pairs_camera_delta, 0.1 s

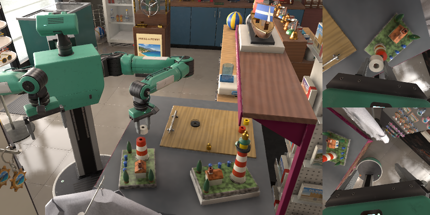R -427 86 1033, 3 85 53, -82 33 -48, 110. L -85 101 1281, 3 85 53, -81 33 -48, 42. Base. Camera 954, -2 -85 -53

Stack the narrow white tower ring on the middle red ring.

R: position x=+0 y=+1 z=+1 rotation rx=+0.0 ry=-0.1 rz=+0.1 | L: position x=-14 y=+15 z=-5 rotation rx=-0.2 ry=+0.0 rz=+0.2 grip=-10 | base forward=+0 left=+0 turn_left=+0.0
